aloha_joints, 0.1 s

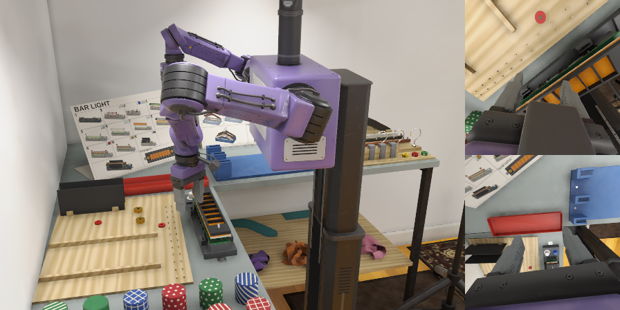R joints 145 101 59 125 -22 -151 -11, 348 -418 1131, 0 -1 -100, -98 -21 0, 66. L joints 111 15 56 121 -67 -66 69, 333 20 927, 0 1 -100, -72 -69 0, 66. Torso joints 819. Base. Camera 378 1251 1540, -13 -93 -36, -99 14 -1
[1.945, 0.263, 0.969, 2.109, -1.165, -1.144, 1.209, 0.70, 2.524, 1.761, 1.029, 2.186, -0.379, -2.634, -0.195, 0.70, 0.819, 0.000, 0.000, 0.000]

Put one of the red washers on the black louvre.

[1.944, 0.182, 0.960, 1.964, -1.088, -1.121, 1.439, 0.70, 2.524, 1.760, 1.029, 2.185, -0.378, -2.634, -0.195, 0.70, 0.819, 0.000, 0.000, 0.000]
